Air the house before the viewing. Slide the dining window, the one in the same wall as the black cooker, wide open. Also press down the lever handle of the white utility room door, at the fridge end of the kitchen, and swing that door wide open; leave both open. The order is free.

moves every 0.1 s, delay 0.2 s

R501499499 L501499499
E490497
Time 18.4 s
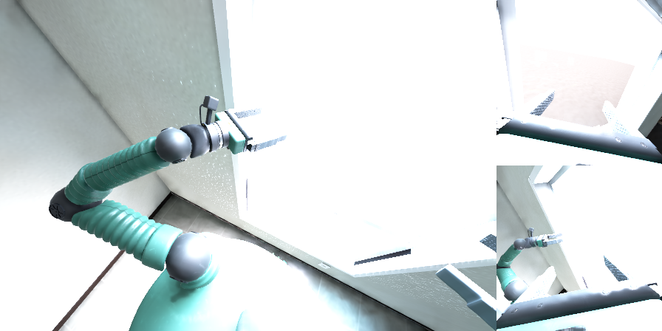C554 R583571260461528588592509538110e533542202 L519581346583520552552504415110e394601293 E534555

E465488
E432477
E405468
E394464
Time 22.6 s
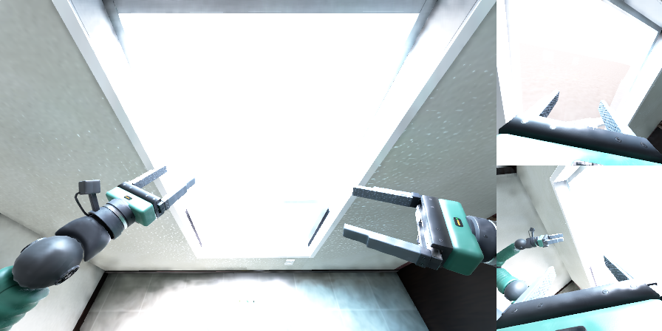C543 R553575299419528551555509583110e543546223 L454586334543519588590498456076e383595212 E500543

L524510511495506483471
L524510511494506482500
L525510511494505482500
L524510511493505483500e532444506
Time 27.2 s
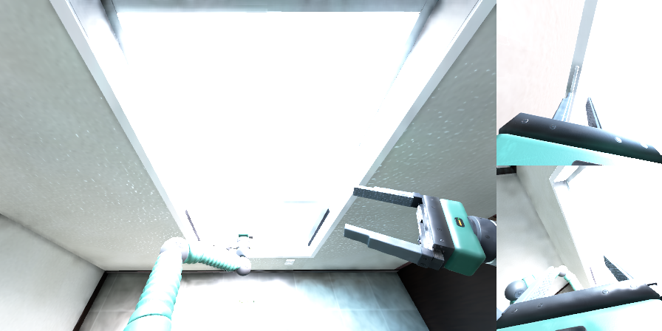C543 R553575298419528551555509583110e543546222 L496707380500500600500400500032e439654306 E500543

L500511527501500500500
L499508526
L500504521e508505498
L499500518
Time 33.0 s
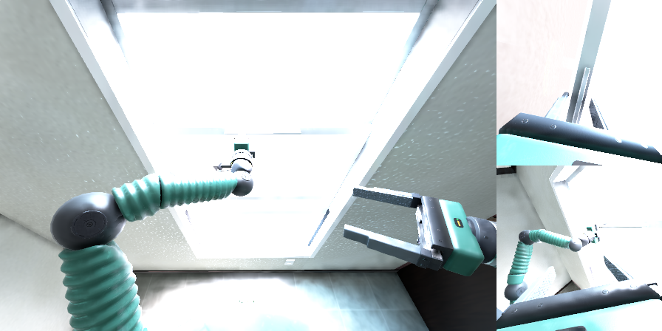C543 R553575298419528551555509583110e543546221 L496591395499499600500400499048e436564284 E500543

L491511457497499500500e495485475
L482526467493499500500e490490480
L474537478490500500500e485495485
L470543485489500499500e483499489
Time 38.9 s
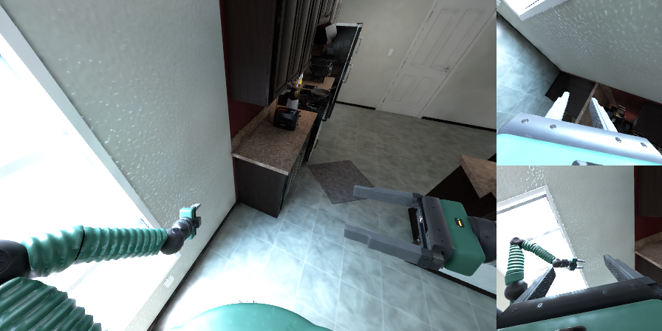C543 R553575298419528551555509583110e545546220 L444671356499564577499423564048e406571270 E500543

B495466429
B495468432
B495470436
B496472441
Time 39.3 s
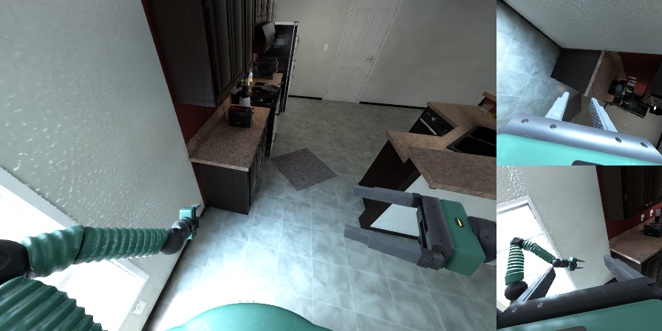C543 R553575298419528551555509583110e545546220 L444670356499564577499423564048e405571270 E500543

B497474446
B497476450
B497479455
B497482461
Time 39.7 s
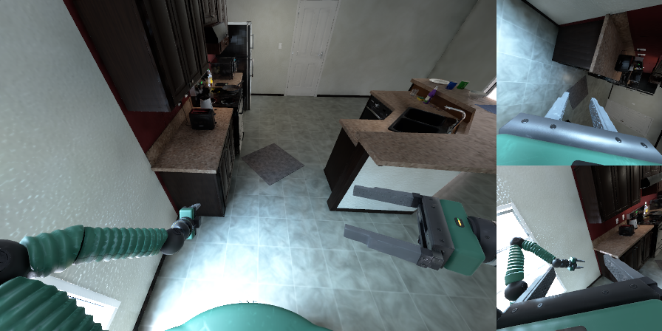C543 R553575298419528551555509583110e544546221 L444670356499564577499423564048e404571270 E500543

B498484467
B498487473
B499490479
B499493485
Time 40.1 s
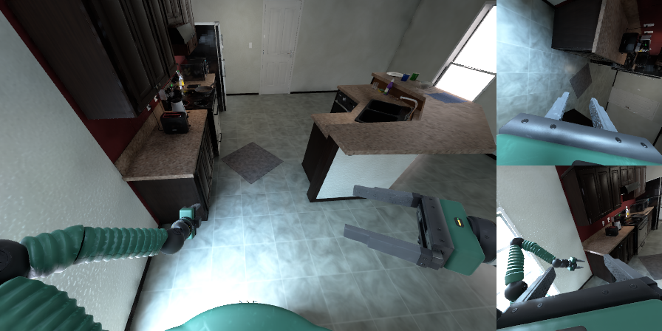C543 R553575299419528551555509583110e543546221 L444670356499564577499423564048e403572269 E500543

B500496491
hold
hold
hold
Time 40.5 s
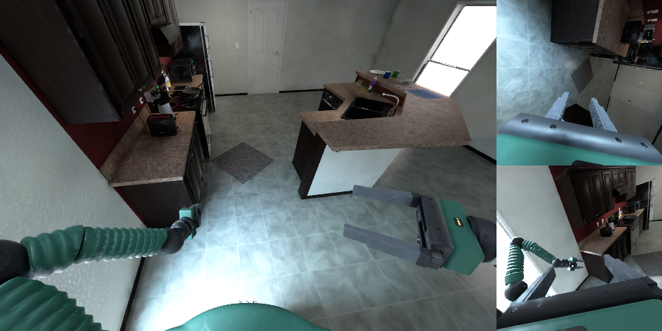C543 R553575299419528551555509583110e542546222 L444670357499564577499423564048e402572268 E500543

hold
hold
hold
hold
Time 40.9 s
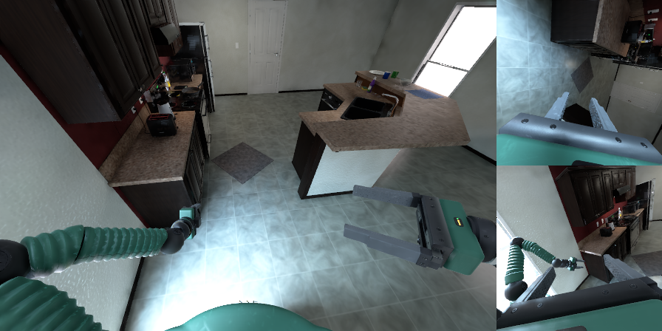C543 R553575299419528551555509583110e544546222 L444671357500564577499423564048e403572268 E500543

B501500500
B504500500
B508500500
B512499500
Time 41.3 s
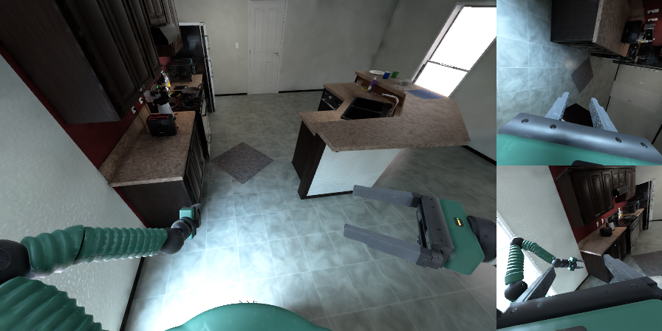C543 R553575299419528551555509583110e543546223 L444670357500564577499423564048e403572269 E500543

B515499500
B518498500
B522498500
B526498500
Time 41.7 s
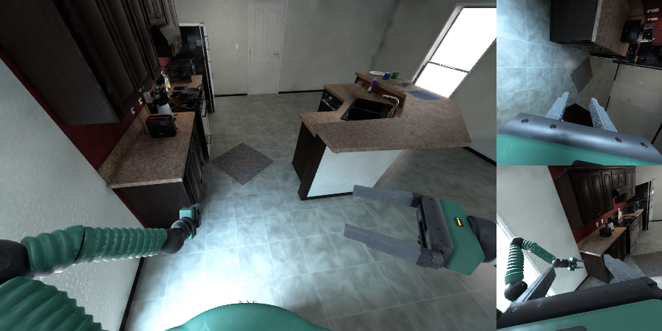C543 R553575299419528551555509583110e544546223 L444670357500564577499423564048e403572270 E500543

B529498500
B533497500
B536497499
B539497499
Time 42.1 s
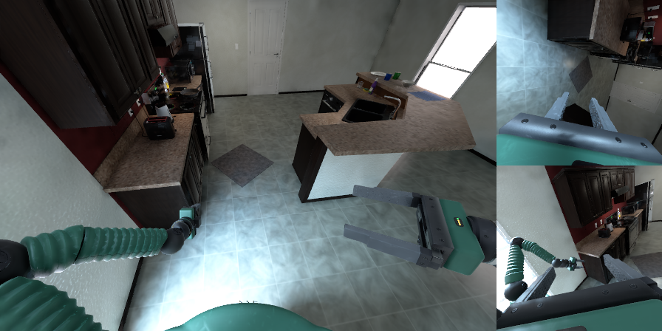C543 R553575299419528551555509583110e544546225 L444670357500564577499423564048e403572271 E500543

B542497500
B545496500
B548496500
B551496500
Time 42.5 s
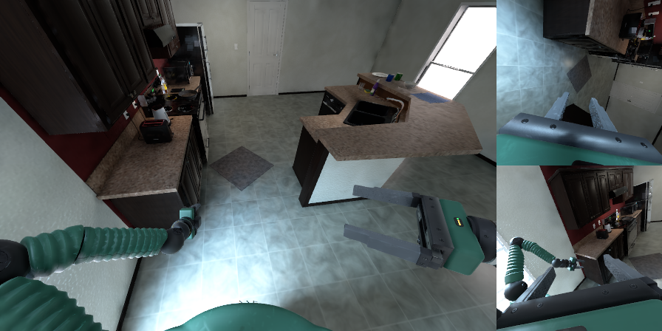C543 R553575299419528551555509583110e544546225 L444670357500564577499423564048e403572271 E500543

B553496500
B555495500
B558495500
B561495499
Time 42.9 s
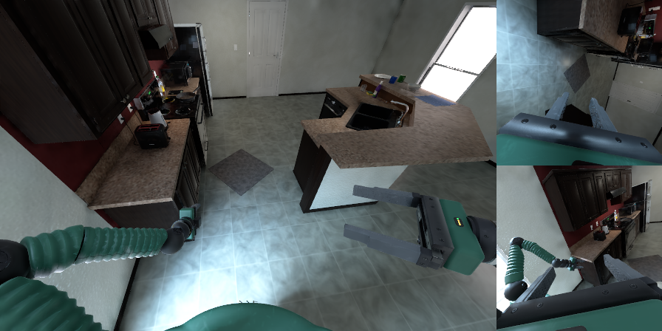C543 R553575299419528551555509583110e544546225 L444670357500564577499423564048e403572271 E500543

B563495499
B564495500
B566495500
B568494500
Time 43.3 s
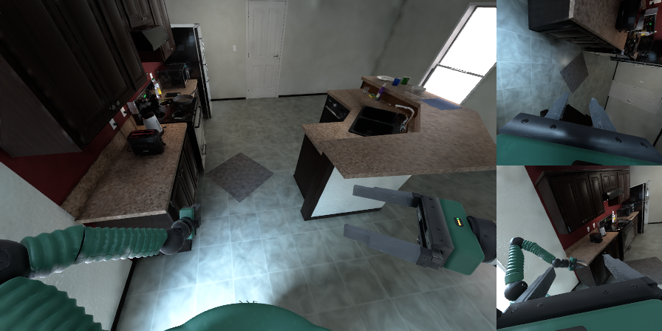C543 R553575299419528551555509583110e544546226 L444670357500564577499423564048e403572272 E500543

B569494500
B570494499
B572494499
B573494500
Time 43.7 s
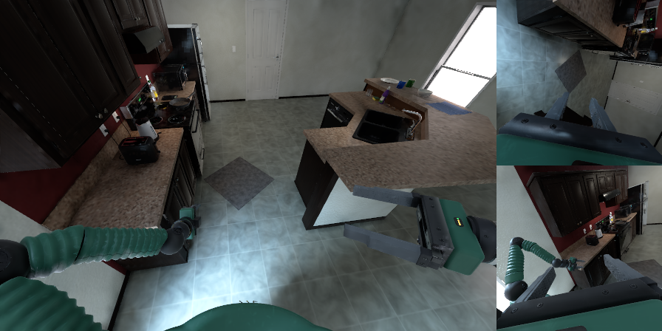C543 R553575299419528551555509583110e544546226 L444670357500564577499423564048e403572272 E500543

B574494500
B574494500
B574494500
B575494499
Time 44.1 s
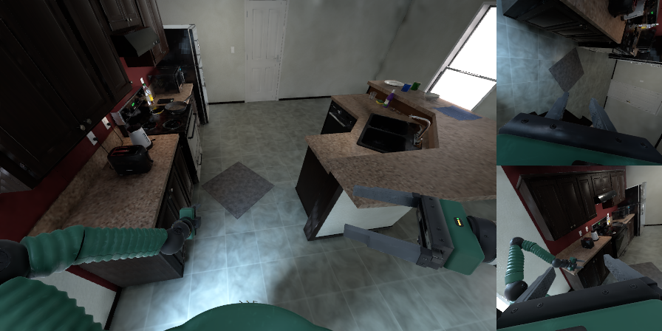C543 R553575299419528551555509583110e543546222 L444671357500564577499423564048e403572268 E500543

B575494499
B575494500
B574494500
B574494500
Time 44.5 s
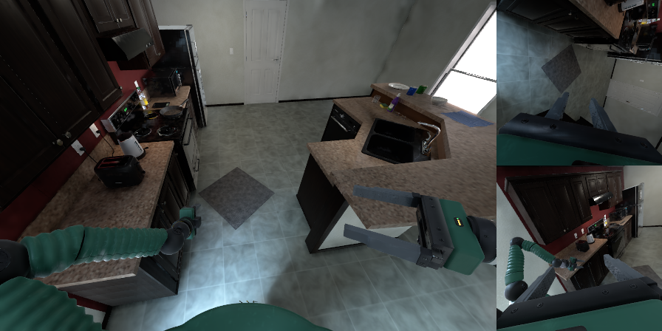C543 R553575299419528551555509583110e544546226 L444671357500564577499423564048e403572272 E500543

B573494499
B572494499
B571494500
B570495500
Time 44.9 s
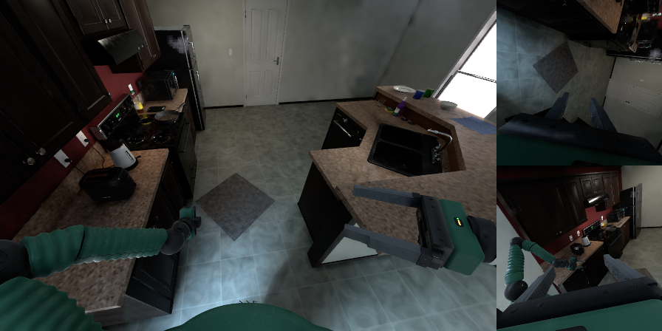C543 R553575298419528551555509583110e543546222 L444671356500564577499423564048e403572268 E500543

B569495500
B568494500
B566494500
B563495499
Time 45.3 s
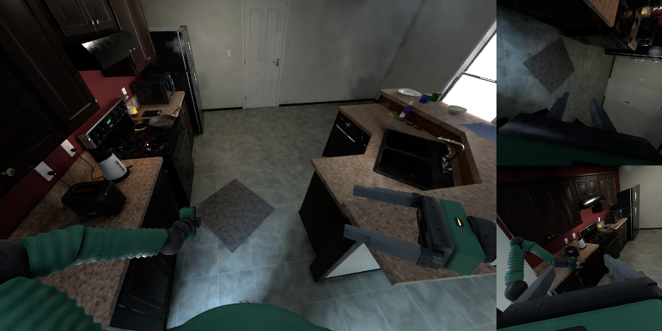C543 R553575298419528551555509583110e544546225 L444671356500564577499423564048e403572271 E500543

B561495499
B560495500
B558495500
B555496500
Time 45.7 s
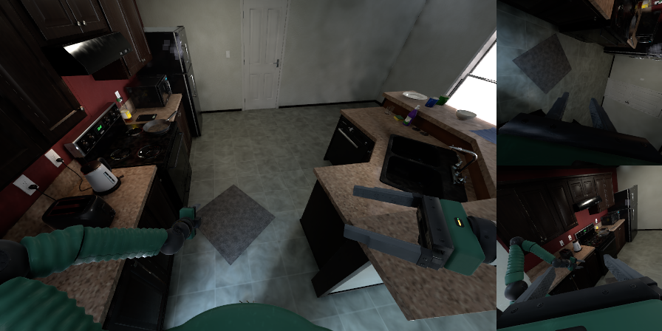C543 R553575298419528551555509583110e544546225 L444671356500564577499423564048e403571271 E500543

B552496500
B550496500
B547496499
B544497499
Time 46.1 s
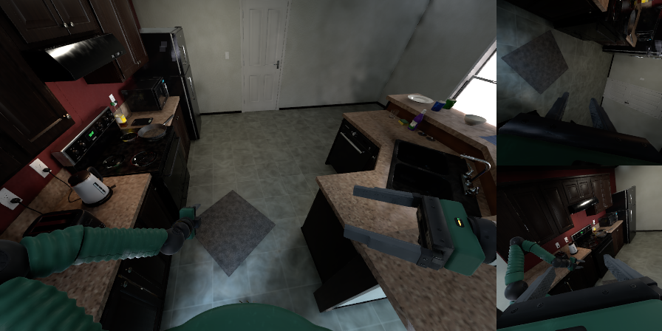C543 R553575298419528551555509583110e544546224 L444671356500564577499423564048e403571270 E500543

B541497500
B538497500
B534497500
B531497500
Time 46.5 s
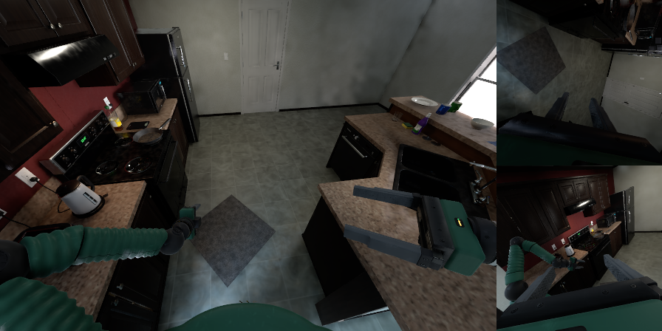C543 R553575298419528551555509583110e543546223 L444671356500564577499423564048e403571269 E500543

B528497500
B524498500
B521499500
B517499500
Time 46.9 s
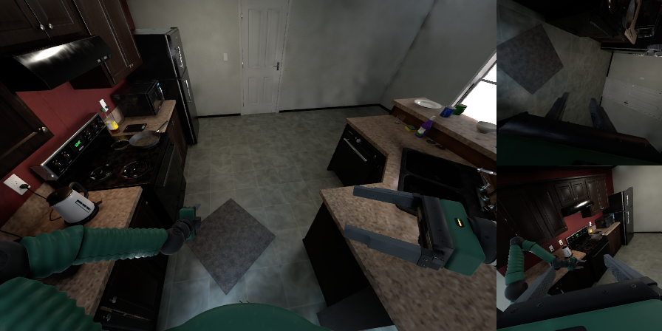C543 R553575298419528551555509583110e543546222 L444671356500564577499423564048e403571268 E500543

B514499500
B510499500
B507499500
hold
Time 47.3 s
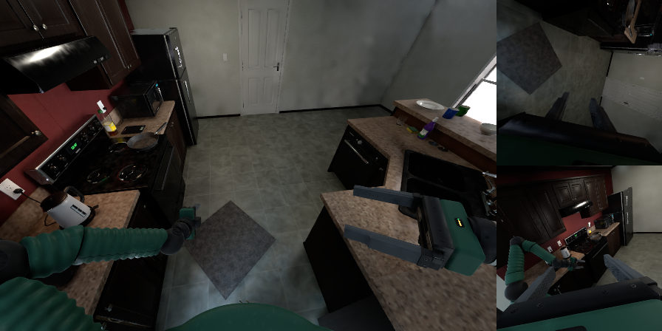C543 R553575298419528551555509583110e543546222 L444671356500564577499423564048e403571268 E500543

B502500500
B504501499
B509502498
B513502498
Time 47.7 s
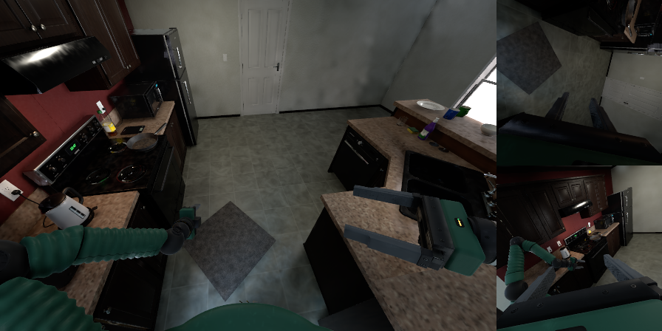C543 R553575298419528551555509583110e543546222 L444670356500564577499423564048e403572268 E500543

B517503498
B521503497
B526504496
B530504496
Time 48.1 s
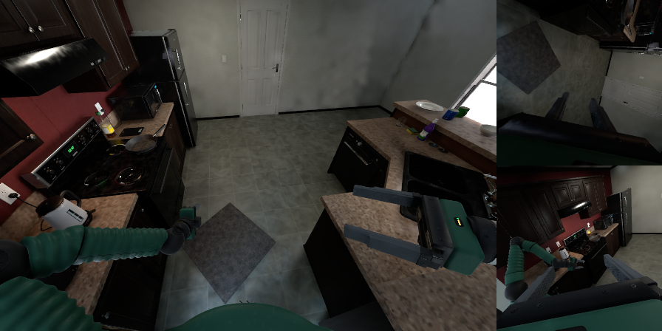C543 R553575299419528551555509583110e543546224 L444670357500564577499423564048e403572270 E500543

B533505496
B536505495
B540506495
B544507494
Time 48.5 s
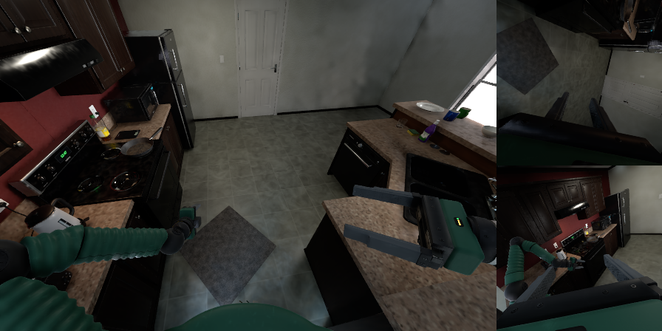C543 R553575299419528551555509583110e543546223 L444670357500564577499423564048e403572269 E500543

B547507493
B550507493
B552508493
B555508493
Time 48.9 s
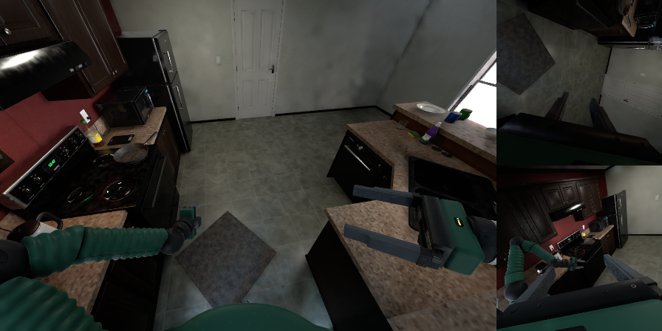C543 R553575299419528551555509583110e543546225 L444670357500564577499423564048e403572272 E500543

B558508492
B561509492
B563510491
B565510491
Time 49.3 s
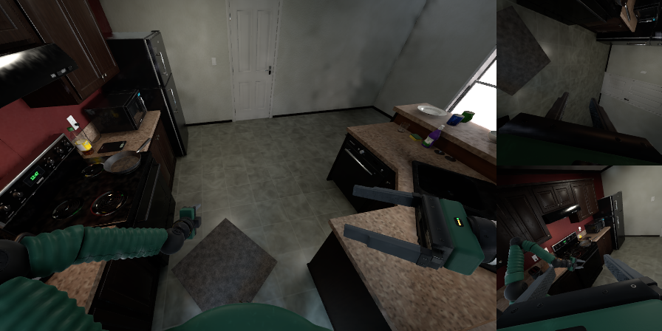C543 R553575299419528551555509583110e543546226 L444670357500564577499423564048e403572272 E500543

B567509491
B569510491
B570510490
B571510490
